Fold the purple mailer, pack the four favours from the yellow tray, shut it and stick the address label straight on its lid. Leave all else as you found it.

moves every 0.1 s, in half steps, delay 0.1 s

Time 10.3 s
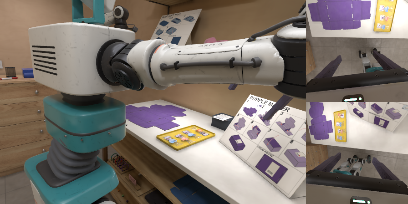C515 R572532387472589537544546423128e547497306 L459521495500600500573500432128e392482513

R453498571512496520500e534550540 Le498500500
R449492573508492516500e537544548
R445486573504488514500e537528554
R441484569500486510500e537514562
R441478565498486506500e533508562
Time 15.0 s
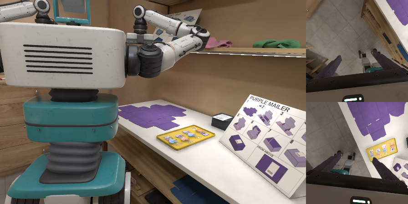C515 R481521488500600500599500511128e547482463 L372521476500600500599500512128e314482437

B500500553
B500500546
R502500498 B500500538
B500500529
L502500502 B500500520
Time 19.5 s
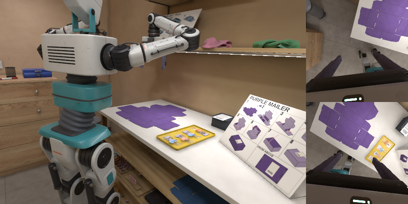C515 R503521522500600500588500452128e541482464 L406521575500600500588500452128e336481577

B500500442
B500500449
L498500500 B500500456
R498500502 B500500464
B500500473
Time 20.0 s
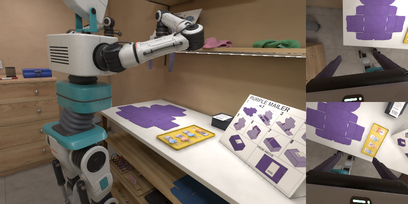C515 R512521501500600501576500435128e538482436 L429521574500600500575500434128e361481590

L498500502 B500500481
B500500490
R500500502
hold
hold
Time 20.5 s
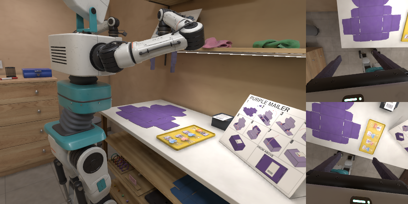C515 R514521495500600500572500430128e535482429 L435521572500600500571500430128e368482593

hold
hold
R498528506500500500488e498498494 L500528508500500500488e488500500
R494560514500502500471e500504496 L502560516500502500471e480510502
R492584520e506520504 L502584522e480528506
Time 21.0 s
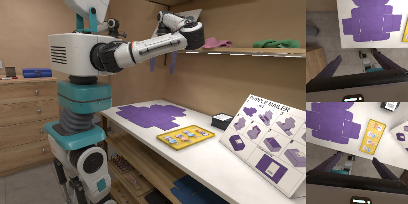C515 R513525496500600500571500430128e535482429 L435525573500600500571500430128e367482592

R492596522500502500463e510532510 L502596524500502500460
R490600524500504500500e510534514 L504600526500502500460
R490600524502504500483 L504600526500504500460
R490600524 L502600526500504498474
R490600524500502500483 L502600524500502498460
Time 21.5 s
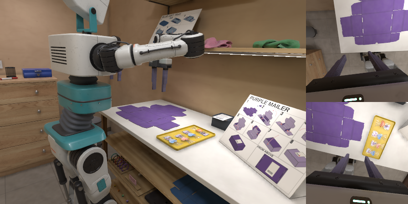C515 R511552503500600500569500428064e537489432 L436552580499600500569500428088e363492594

R490600522500504500500 L502600526502502500460
R492600524502504500483e504536528 L504600526502502500460e500530502
R492598524 L504598526500502498466
R492598524502502500483 L504598526500504498464
R490600522 L502600526
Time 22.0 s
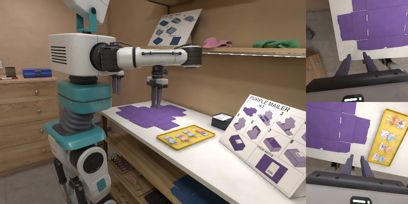C515 R508579509500600500568500426019e539500440 L437579587500600499568500426042e363502595

R490598522500504500489 L504598524502502500468
R492586520 L502586522502502500500
R494568518e494528526 L502568518e510520500
R496538510 L500538510
hold
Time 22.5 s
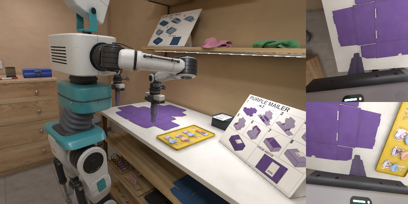C515 R506602514500600499566500425000e537512449 L437602593499600500566500425000e366511596

R500500500 L502500500
hold
R500504500 L500504500
R496530504 L502530498
R494554506500502500500 L504556496500502500500
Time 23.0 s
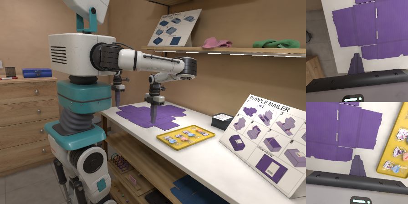C515 R506604515500600500566500425000e537513450 L437604593500600500566500425000e366512596

R494552506 L504552496
R494534506 L506532494
R492516508 L508514492500500498500
R490508512 L510508488
R488500514 L510500486
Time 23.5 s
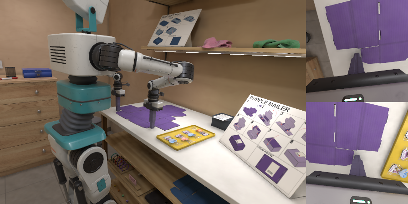C515 R505612516501600499565499424000e536518453 L438612592499600501566501424000e369516595

R486490512 L508490484
R486486500502498500500 L494486486498498498500
R478486494 L482486476498496498500
R472488492502496502500 L470488468
R466486490502494502500e502490498 L466488464498496498500e466486498
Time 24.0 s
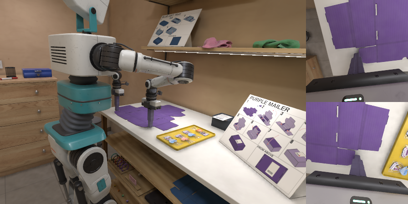C515 R501610515501600499566499425000e535518454 L436610589499600501567501425000e367515595

R462484488502494502500e502490500 L462486460498494498500
R458482487502494502500e502490502 L463484458498494500500
R458482487502494502500 L465484458498496500500
R458482489502494502500 L469484456496496498500
R460482496504494504500 L475482458496496498500
